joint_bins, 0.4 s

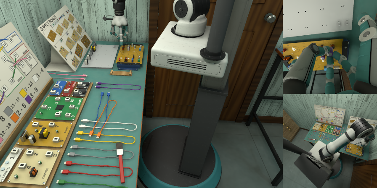R joints 33 43 100 0 36 101, 519 -294 885, 1 0 -100, -70 -71 0, 10, tips 0 -12 146, 91 -29 144, 8 11 146, -8 11 146, -92 -30 144. Torso joints 742. Base. Camera -31 914 1461, 24 -74 -62, -95 -32 1

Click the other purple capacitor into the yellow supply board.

146 115 175 128 95 112 0 128 128 128 128 128 128 128 128 128 128 128 128 129 128 128 128 128 128 128
